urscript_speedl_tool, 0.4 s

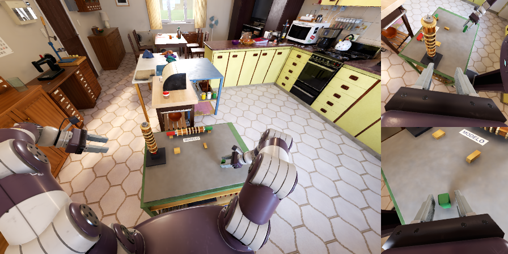R 220 767 439, -68 69 24, 33 0 94, 50. L -390 464 351, 65 69 32, 45 -1 -89, 52. Base. Camera 834, 0 71 71, 100 0 0

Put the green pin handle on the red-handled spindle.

speedl(in_tool([-0.004, -0.001, 0.005, 0.00, 0.00, 0.00]), a=5) # right
rq_move(119) # right
speedl(in_tool([0.000, 0.000, 0.000, 0.00, 0.00, 0.00]), a=5) # left
rq_move(114) # left
set_base([0.000, 0.000, 0.000])
